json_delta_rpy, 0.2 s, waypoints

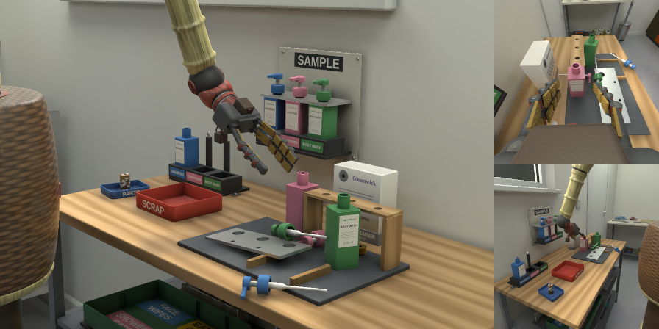R 670 -11 157, 24 -79 -57, -96 -29 0, 74. Base. Camera -69 -1326 517, 44 87 -23, 89 -45 1

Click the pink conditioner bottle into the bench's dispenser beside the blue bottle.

{"arm": {"position": {"x": 5.3, "y": -16.2, "z": -10.5}}}
